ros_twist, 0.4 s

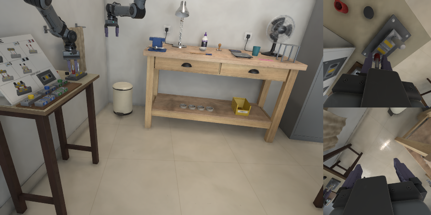R 503 -283 1008, 0 0 -100, 0 -100 0, 94. L 216 213 839, 0 0 -100, -39 -92 0, 28. Base. Camera -1058 768 1210, 60 -68 -42, -73 -68 7

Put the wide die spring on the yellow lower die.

right_twist: {linear: {x: 0.000, y: 0.000, z: 0.000}, angular: {x: 0.00, y: 0.00, z: 0.00}}
right_gripper: {position: 0.094}
left_twist: {linear: {x: 0.022, y: -0.010, z: 0.129}, angular: {x: 0.00, y: 0.02, z: 0.08}}
left_gripper: {position: 0.038}
cmd_vel: {linear: {x: 0.000, y: 0.000}, angular: {z: 0.000}}
